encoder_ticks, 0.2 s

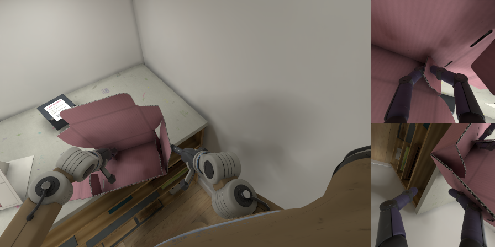R joints -14 4 -35 123 43 -62 -49, 353 -155 91, 65 14 -75, 59 53 61, 66, tips 0 -41 146, 0 41 147. L joints 26 3 -39 75 -17 -63 -14, 493 72 39, 49 -17 -85, -23 92 -32, 0, tips 0 1 141, 0 -11 147. Torso joints 592. Base. Head -27 52. Camera 77 -34 655, 55 -28 -79, -46 -89 0
1884,2091,1651,3449,2540,1347,1492,66,0,-41,146,0,41,147,2348,2085,1605,2905,1856,1331,1884,0,0,1,141,0,-11,147,592,0,0,2048,1739,2638

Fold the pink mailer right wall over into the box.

1915,2009,1597,3392,2740,1400,1400,73,0,-42,146,0,48,146,2353,2078,1592,2868,1859,1348,1878,0,0,-16,132,0,30,119,592,0,0,2048,1739,2638
